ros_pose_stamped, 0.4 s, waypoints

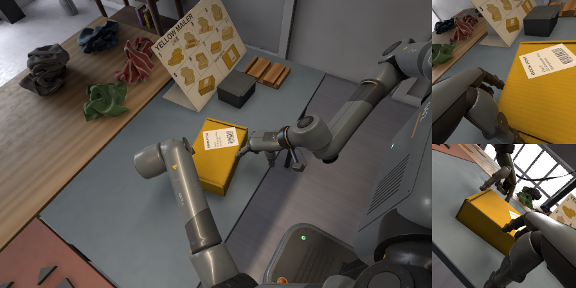R 411 -63 75, 17 4 -98, 96 24 18, 65, tips 17 -9 123, 29 101 125, 6 44 75, -13 40 67. L 587 68 72, -29 -13 -95, -78 61 15, 65, tips 18 12 122, 28 -97 126, 6 -43 75, -13 -41 67. Base. Camera 230 311 794, 37 -41 -83, -83 -55 -10
right_pose: {position: {x: 0.4110, y: -0.0626, z: 0.0753}, orientation: {x: 0.614, y: 0.784, z: 0.070, w: 0.053}}
right_gripper: {position: 0.0650}
right_thumb: {thumb_x: 0.0167, thumb_y: -0.0088, thumb_z: 0.1231}
right_index: {index_x: 0.0286, index_y: 0.1015, index_z: 0.1250}
right_middle: {middle_x: 0.0056, middle_y: 0.0439, middle_z: 0.0750}
right_ring: {ring_x: -0.0131, ring_y: 0.0397, ring_z: 0.0669}
left_pose: {position: {x: 0.5870, y: 0.0677, z: 0.0717}, orientation: {x: 0.442, y: -0.882, z: -0.004, w: 0.161}}
left_gripper: {position: 0.0654}
left_thumb: {thumb_x: 0.0179, thumb_y: 0.0116, thumb_z: 0.1223}
left_index: {index_x: 0.0281, index_y: -0.0970, index_z: 0.1258}
left_middle: {middle_x: 0.0056, middle_y: -0.0435, middle_z: 0.0751}
left_ring: {ring_x: -0.0131, ring_y: -0.0405, ring_z: 0.0667}
base: {forward: 0.0000, left: 0.0000, turn_left: 0.000}

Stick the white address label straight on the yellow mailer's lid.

right_pose: {position: {x: 0.4121, y: -0.0631, z: 0.0750}, orientation: {x: 0.615, y: 0.784, z: 0.070, w: 0.053}}
right_gripper: {position: 0.0568}
right_thumb: {thumb_x: 0.0187, thumb_y: 0.0042, thumb_z: 0.1241}
right_index: {index_x: 0.0285, index_y: 0.1020, index_z: 0.1248}
right_middle: {middle_x: 0.0056, middle_y: 0.0441, middle_z: 0.0752}
right_ring: {ring_x: -0.0131, ring_y: 0.0397, ring_z: 0.0670}
left_pose: {position: {x: 0.5856, y: 0.0665, z: 0.0666}, orientation: {x: 0.440, y: -0.883, z: -0.002, w: 0.161}}
left_gripper: {position: 0.0507}
left_thumb: {thumb_x: 0.0159, thumb_y: 0.0020, thumb_z: 0.1250}
left_index: {index_x: 0.0277, index_y: -0.0907, index_z: 0.1272}
left_middle: {middle_x: 0.0056, middle_y: -0.0435, middle_z: 0.0752}
left_ring: {ring_x: -0.0132, ring_y: -0.0406, ring_z: 0.0672}
